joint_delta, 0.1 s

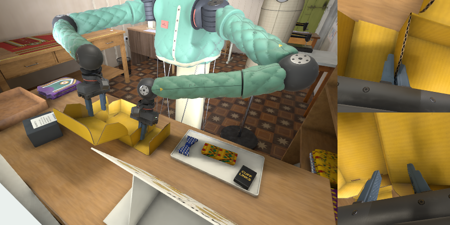R joints 85 16 -91 94 77 -85 -22, 773 136 985, 14 3 -99, 97 18 14, 52. L joints 72 60 -93 122 51 -74 78, 685 286 869, 35 6 -94, 17 -99 0, 2. Torso joints 720. Base. Camera 1024 727 1390, -62 -52 -59, -65 76 0

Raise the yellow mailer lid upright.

R500543493594494494550540 L498497499488516504491498 B500500500
